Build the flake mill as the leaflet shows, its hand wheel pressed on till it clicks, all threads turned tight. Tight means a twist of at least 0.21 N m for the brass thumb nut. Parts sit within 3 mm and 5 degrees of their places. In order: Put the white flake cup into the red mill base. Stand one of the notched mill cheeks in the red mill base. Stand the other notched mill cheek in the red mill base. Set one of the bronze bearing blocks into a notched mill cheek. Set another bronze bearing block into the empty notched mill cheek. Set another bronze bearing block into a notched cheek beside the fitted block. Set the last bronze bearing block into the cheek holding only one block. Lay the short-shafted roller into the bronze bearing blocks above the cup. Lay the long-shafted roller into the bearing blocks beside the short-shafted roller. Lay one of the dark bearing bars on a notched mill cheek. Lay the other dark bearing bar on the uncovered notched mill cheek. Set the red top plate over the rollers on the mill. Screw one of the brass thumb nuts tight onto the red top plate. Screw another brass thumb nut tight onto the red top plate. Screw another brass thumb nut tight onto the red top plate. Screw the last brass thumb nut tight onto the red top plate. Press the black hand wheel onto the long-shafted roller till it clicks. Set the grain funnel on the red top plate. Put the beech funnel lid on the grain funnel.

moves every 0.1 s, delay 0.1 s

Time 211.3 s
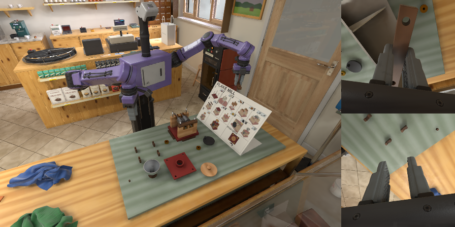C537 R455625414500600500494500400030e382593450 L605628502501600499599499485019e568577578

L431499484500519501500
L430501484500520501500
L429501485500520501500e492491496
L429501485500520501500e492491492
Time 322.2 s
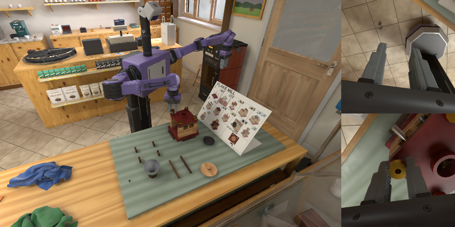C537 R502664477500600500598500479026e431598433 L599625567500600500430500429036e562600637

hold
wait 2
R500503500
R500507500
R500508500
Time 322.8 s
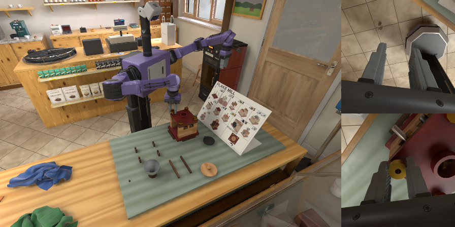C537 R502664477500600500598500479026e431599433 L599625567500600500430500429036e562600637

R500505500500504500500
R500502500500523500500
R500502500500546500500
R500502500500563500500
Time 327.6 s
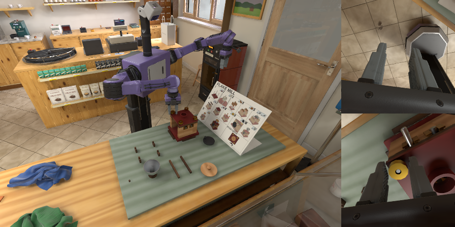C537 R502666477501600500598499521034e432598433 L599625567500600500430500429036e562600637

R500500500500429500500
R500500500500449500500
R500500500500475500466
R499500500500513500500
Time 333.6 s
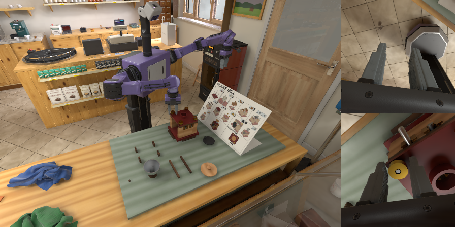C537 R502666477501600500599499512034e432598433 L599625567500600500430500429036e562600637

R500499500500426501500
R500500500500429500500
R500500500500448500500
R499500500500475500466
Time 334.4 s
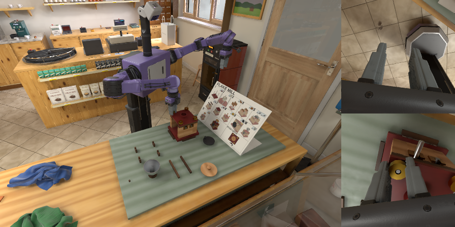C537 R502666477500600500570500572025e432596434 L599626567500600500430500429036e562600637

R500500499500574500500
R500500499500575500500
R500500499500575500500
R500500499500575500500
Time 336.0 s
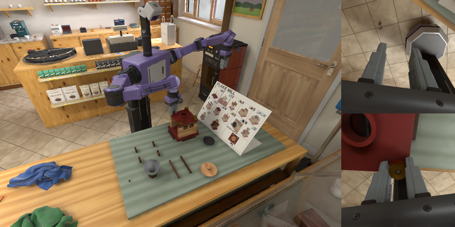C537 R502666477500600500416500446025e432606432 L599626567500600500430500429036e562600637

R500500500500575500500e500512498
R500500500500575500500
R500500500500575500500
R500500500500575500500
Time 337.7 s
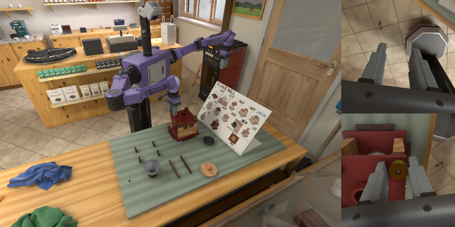C537 R502667477500600500435500576034e432611431 L599625567500600500430500429036e562600637

R499499500500425500500
R500500500500425500500
R500500500500425500500
R500500500500426500500
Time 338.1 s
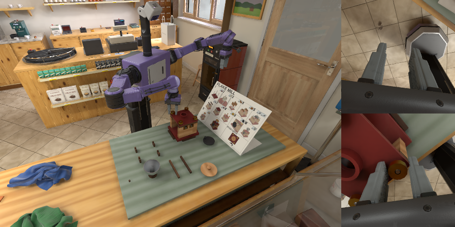C537 R502666477500600500400500502034e432609431 L599625567500600500430500429036e562600637

R500499500500426500500
R500499500500425500500
R500499500500425500500
R500500500500425500500e500494501
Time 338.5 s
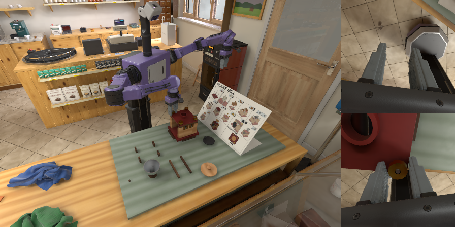C537 R502666477499600500432499427034e432605432 L599625567500600500430500429036e562600637

R500500500500426500500
R500500500500425500500
R500499500500425500500
R500499500500425500500
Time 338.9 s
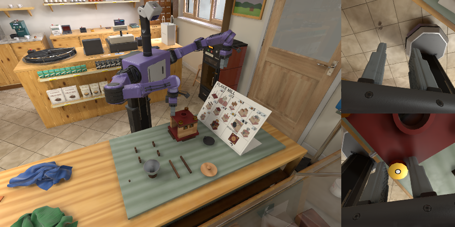C537 R502666477500600499510500400034e432603432 L599625567500600500430500429036e562600637

R499500500500426500500
R500500500500426500500
R500500500500425500500e499495501
R500500500500425500500
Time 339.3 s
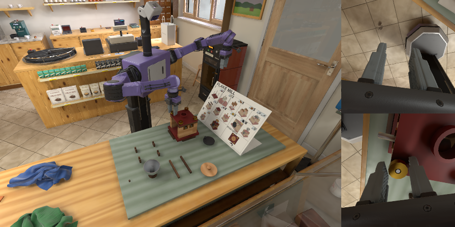C537 R502666477500600499581499441034e432600433 L599625567500600500430500429036e562600637

R500500500500425500500
R500499500500426500500
R500499500500425501500
R500499500500425501500
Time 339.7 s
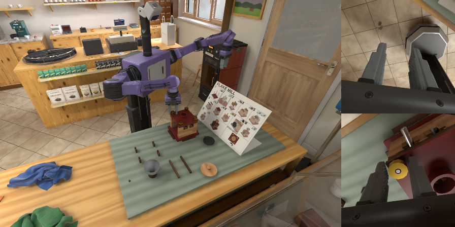C537 R502666477501600500598499522034e432598433 L599625567500600500430500429036e562600637

R500500500500429500500
R500500500500449500500e499499500
R499500500500476500466
R499500500500514500500
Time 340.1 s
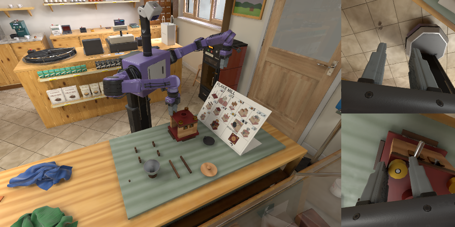C537 R502666477500600500553500584034e432595434 L599626567500600500430500429036e562600637

R500500500500546500500
R500500500500568500500
R500500500500576500500
R500500500500578500500
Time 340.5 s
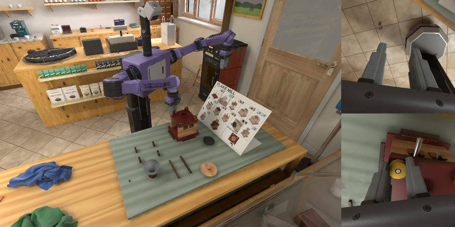C537 R502666477500600500578500563025e432597434 L599625567500600500430500429036e562600637

R500500500500579500500
R500500500500579500500e500510497
R500500500500579500500
R500500500500579500500
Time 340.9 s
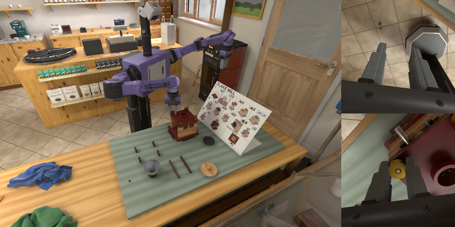C537 R502666477500600500598500479025e432599433 L599625567500600500430500429036e562600637

R500500500500579500500
R500500500500579500500
R500500500500579500500
R500500500500579500500
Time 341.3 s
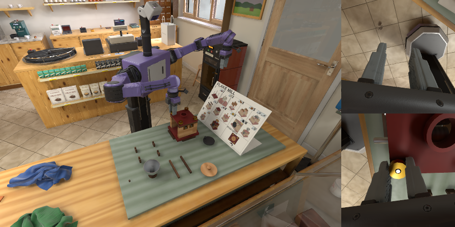C537 R502666477500600500545500411025e432601432 L599625567500600500430500429036e562600637

R500500500500579500500e500510498
R500500500500579500500
R500500500500579500500
R500500500500579500500
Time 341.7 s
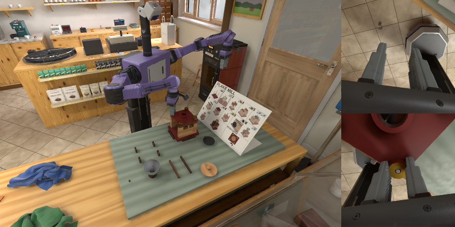C537 R502666477500600500459500409025e432604432 L599625567500600500430500429036e562600637

R500500500500575500500
R500500500500554500500
R500500500500530500500
hold
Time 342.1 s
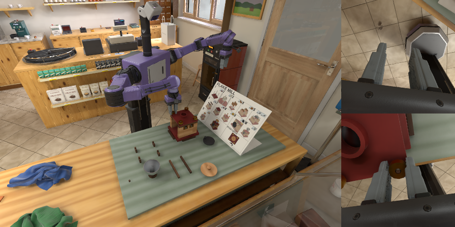C537 R502666477500600500405500469025e432607432 L599625567500600500430500429036e562600637

hold
hold
hold
R500500500500518500500
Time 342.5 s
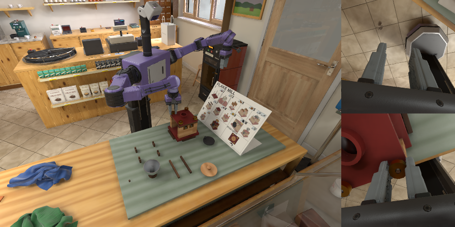C537 R502666477500600500402500478025e432607432 L599625567500600500430500429036e562600637

R500500500500534500500e500507499
R500500500500534500500
hold
hold
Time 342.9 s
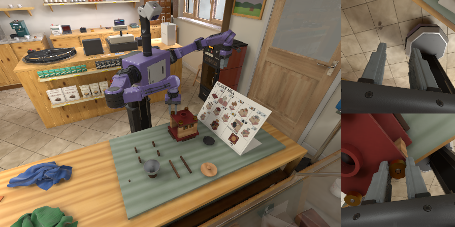C537 R502666477500600500400500507025e432608431 L599625567500600500430500429036e562600637

hold
hold
R500500500500519500500
R500500500500534500500
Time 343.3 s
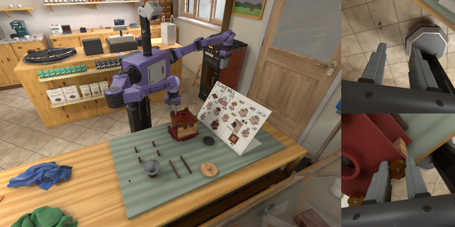C537 R502666477500600500401500511025e432609431 L599625567500600500430500429036e562600637

R500500500500534500500
hold
hold
hold
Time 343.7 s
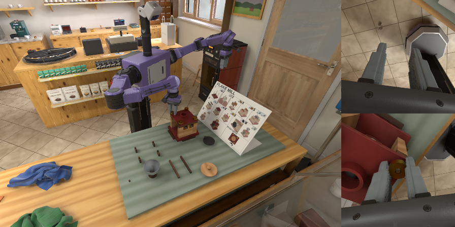C537 R502666477500600500409500542025e432610431 L599625567500600500430500429036e562600637

hold
R500500500500519500500
R500500500500534500500
R500500500500534500500
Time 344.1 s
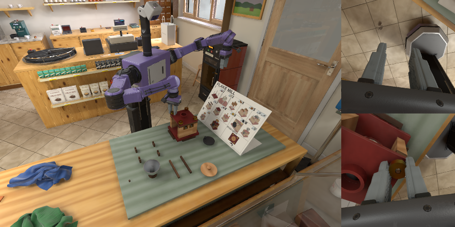C537 R502666477500600500413500550025e432610431 L599625567500600500430500429036e562600637

R500500500500521500500
hold
hold
hold
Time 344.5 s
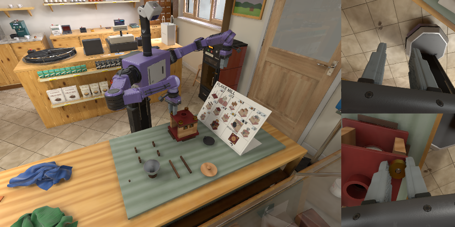C537 R502666477500600500427500568025e432611431 L599625567500600500430500429036e562600637

hold
R500500500500502500511
hold
hold
hold
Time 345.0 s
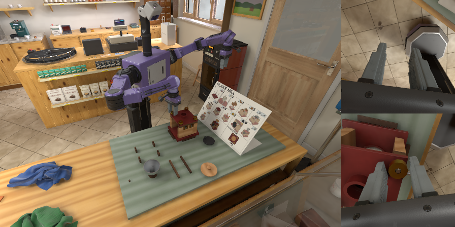C537 R502666477500600500428500569036e432611431 L599625567500600500430500429036e562600637

R500494499
R501482499
R511474492502499498500
R527474482505498497500
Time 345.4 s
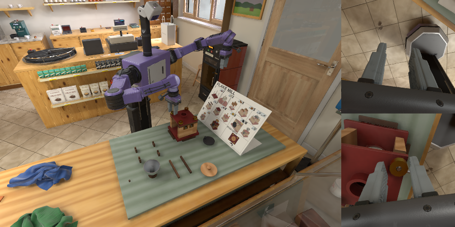C537 R503663477500600500428500570036e432610431 L599625567500600500430500429036e562600637

R542482471507498495540
R551490464508497494540
R554496462509497493539
R556499461510497492500e521510502
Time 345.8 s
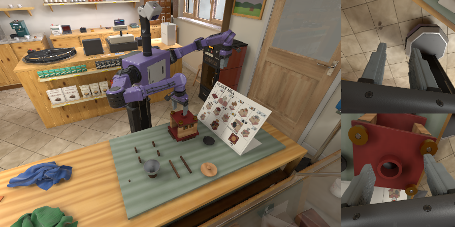C537 R516658468505600508426498568086e434608432 L599625567500600500430500429036e562600637

R556499462510496491500e524511503
R556500462510496491500
R556500462510496491500
R557501461510497490500
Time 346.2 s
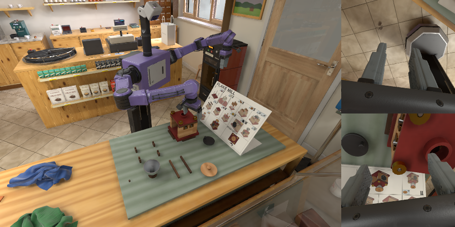C537 R534657455513597520423497564087e442611432 L599625567500600500430500429036e562600637

R553509464510497490500
R548523468509497490500
R537540475509497491500
R526553483508497491500
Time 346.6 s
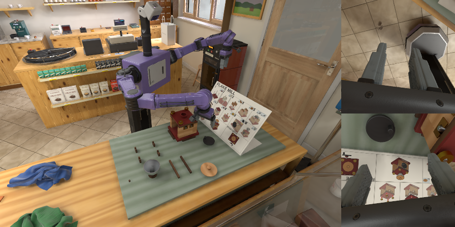C537 R550661444522592532420498561087e454614436 L599625567500600500430500429036e562600637

R516557490507498492500
R508552496505498494500
R503538499504499496500
hold
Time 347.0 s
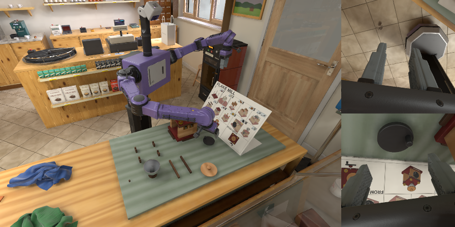C537 R556678440528587540419499558087e459624438 L599625567500600500430500429036e562600637

hold
R500502500
hold
hold
R505507507
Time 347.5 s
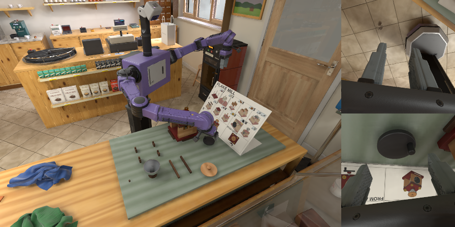C537 R556681440529587541419499558087e459627439 L599625567500600500430500429036e562600637

R508515512
R509526513
R506533508
R503534504
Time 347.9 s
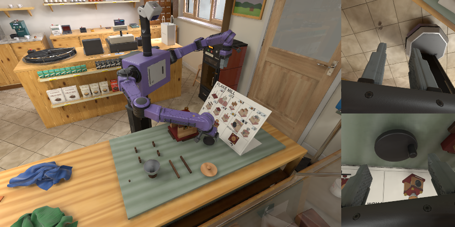C537 R558687443528587541418499558087e461629440 L599625567500600500430500429036e562600637

R500530501499500499500
R499520500
R499512500 L499498499500500500464
L496490494
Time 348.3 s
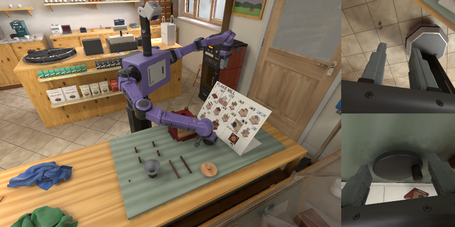C537 R558696444529587541418500558087e462633442 L599625567500600500430500429036e562600637

R500502500500500500460 L491482486500501500500
R500500500500500500460 L481482470
R500498500500500500460 L471488456500502500500
R500487499497499499490 L465499446
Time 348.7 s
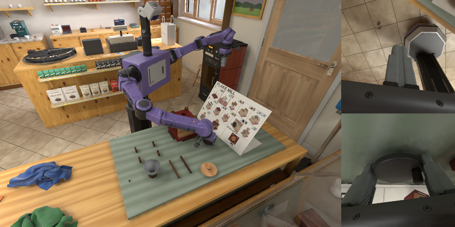C537 R559697444529587540418500558070e462634442 L596621562500600500429500429000e562597634

R500472498493498497490 L463506442500502500500
R499453498484494494490 L463511442500502500500e510493462
R497440499475490491500e478469484 L462513442500502500500e509495459
R494433502468487490500 L462513442499502500500e508497457
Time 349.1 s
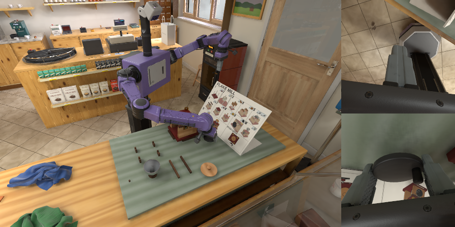C537 R559687443531589532417509554070e460630440 L584622543500600501428501431000e565592623

R491432504463485491500 L462514442499503500500e506496454
R486435509461484493500 L462514442e504497452
R482440513460484496500 L462514442499503500500e501497449
R475448520459484499500 L462514442e498498447
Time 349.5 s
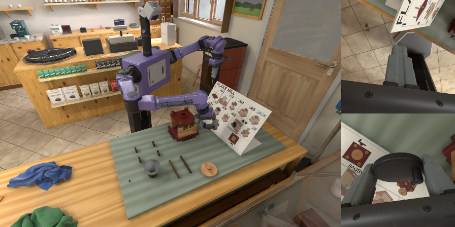C537 R555665445538593500412536530070e452617435 L571627524500600501426501433000e567590608

R469456526459485501500 L463513441499503500500e494499445
R463467531458485504500 L462514441e491501444
R459476536458486506500 L462514441499503500500e487501443
R456485540458488509500 L462514442e484504443
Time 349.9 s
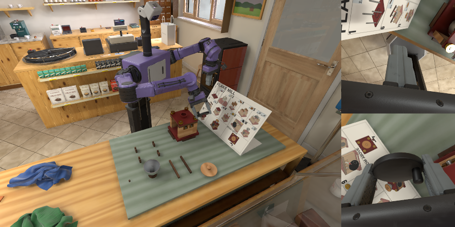C537 R546651453540585465409541495070e448603435 L559631505500600501424500435000e565590590

R454491543459489512500 L463514442499502500500e480506443
R452494545460491514500 L464515442499502500500e476508443
R451495545462493515500 L464516442499502500500e471510443
R456495539468496513500 L464519443499503500500e467513445
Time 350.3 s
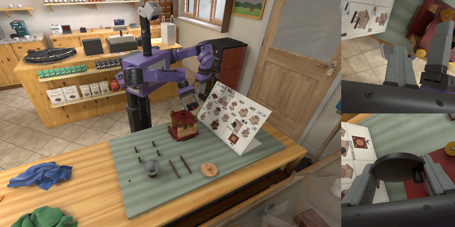C537 R531648468537566435407521468070e455587443 L546636486500600501422500437000e559591571

R463497531476498511500 L464524445e464517447
R476498519486500507500 L467532449499502499500e464522452
R488499509493500504500 L472540454499502499500
R496500503 L481543467
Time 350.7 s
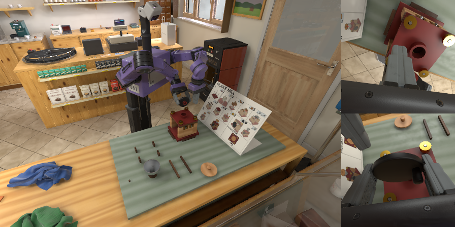C537 R520647478533551420407502462070e466574459 L535644469500600501421500439000e547596553

L489540481
L496528493
hold
hold
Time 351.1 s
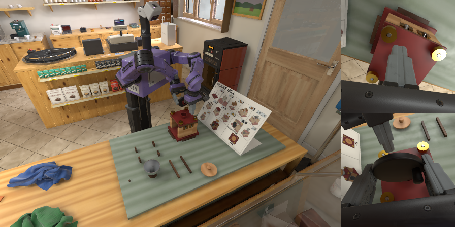C537 R519647478533550420407500462070e467573461 L530656463500600501420501440000e541603546

hold
L500500499
hold
R500500500
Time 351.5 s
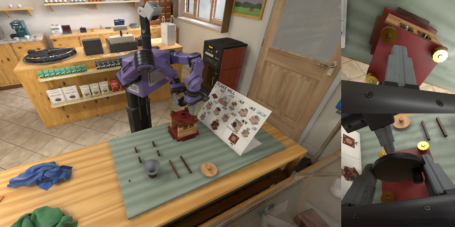C537 R519647478533550420407500462070e467573461 L531657463500600500420500440000e541603546

B500500504
B500500513
B500500521
B500500519
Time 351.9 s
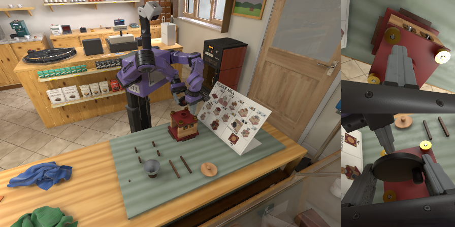C537 R521647479534550421408500460070e469573461 L533657464500600500421500438000e541603547

B496500509
B483500501
B467500498
B454500499
